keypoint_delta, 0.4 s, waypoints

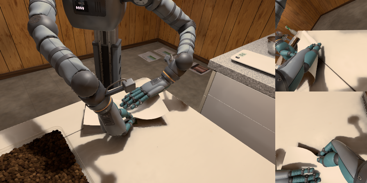R 0 412 395, 41 58 71, 17 71 -68, 0, tips 15 39 125, 23 49 125, 4 46 124, -11 42 119, -28 49 109. L 66 450 514, -4 99 -11, 98 6 21, 30, tips 55 -104 75, 28 -143 96, 2 -154 101, -17 -144 98, -40 -124 85. Camera 1192, 3 60 80, 100 -6 0

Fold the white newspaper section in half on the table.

R498506501500500499500500499t503527489i497486493m500496498r499505502 L499507501499498501526503508t500500500i495504505m514518516r500500501l499500499
